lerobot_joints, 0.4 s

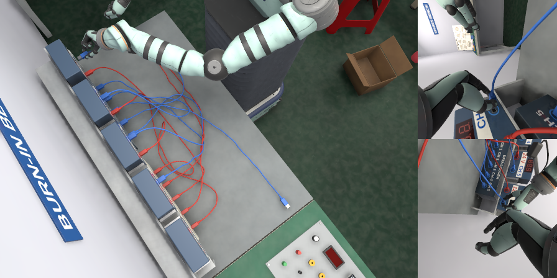R joints 17 38 -24 131 24 -98 18, 468 -271 151, 46 -64 -62, 81 58 0, 14, tips 12 21 104, 13 58 106, 6 36 63. L joints 71 4 -50 58 54 -45 -37, 616 -162 163, 74 -5 -67, 7 100 0, 4, tips 13 -28 104, 13 -51 105, 6 -37 53. Torso joints 278. Base. Camera 607 510 1094, -16 -20 -97, -81 58 1
{"right_j1.pos": 16.6, "right_j2.pos": 38.2, "right_j3.pos": -23.6, "right_j4.pos": 131.0, "right_j5.pos": 24.2, "right_j6.pos": -98.1, "right_j7.pos": 17.8, "right_grip.pos": 17, "right_thumb_x.pos": 12.4, "right_thumb_y.pos": 20.8, "right_thumb_z.pos": 104.1, "right_index_x.pos": 12.5, "right_index_y.pos": 57.9, "right_index_z.pos": 105.6, "right_middle_x.pos": 5.5, "right_middle_y.pos": 36.3, "right_middle_z.pos": 62.5, "left_j1.pos": 70.8, "left_j2.pos": 4.0, "left_j3.pos": -50.4, "left_j4.pos": 58.0, "left_j5.pos": 53.5, "left_j6.pos": -45.2, "left_j7.pos": -36.9, "left_grip.pos": 4, "left_thumb_x.pos": 12.7, "left_thumb_y.pos": -28.2, "left_thumb_z.pos": 104.4, "left_index_x.pos": 13.0, "left_index_y.pos": -51.3, "left_index_z.pos": 105.0, "left_middle_x.pos": 5.7, "left_middle_y.pos": -37.5, "left_middle_z.pos": 53.2, "t1.pos": 278.3, "forward.pos": 0.0, "left.pos": 0.0, "turn_left.pos": 0.0}

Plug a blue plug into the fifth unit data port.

{"right_j1.pos": 16.6, "right_j2.pos": 38.3, "right_j3.pos": -23.6, "right_j4.pos": 131.0, "right_j5.pos": 24.2, "right_j6.pos": -98.0, "right_j7.pos": 17.8, "right_grip.pos": 17, "right_thumb_x.pos": 12.5, "right_thumb_y.pos": 21.3, "right_thumb_z.pos": 104.1, "right_index_x.pos": 12.5, "right_index_y.pos": 57.8, "right_index_z.pos": 104.7, "right_middle_x.pos": 5.6, "right_middle_y.pos": 36.2, "right_middle_z.pos": 62.2, "left_j1.pos": 71.2, "left_j2.pos": 3.6, "left_j3.pos": -50.4, "left_j4.pos": 56.6, "left_j5.pos": 54.0, "left_j6.pos": -44.4, "left_j7.pos": -37.9, "left_grip.pos": 0, "left_thumb_x.pos": 13.7, "left_thumb_y.pos": -36.4, "left_thumb_z.pos": 102.2, "left_index_x.pos": 14.1, "left_index_y.pos": -43.4, "left_index_z.pos": 102.4, "left_middle_x.pos": 5.7, "left_middle_y.pos": -37.5, "left_middle_z.pos": 53.2, "t1.pos": 278.3, "forward.pos": 0.0, "left.pos": 0.0, "turn_left.pos": 0.0}
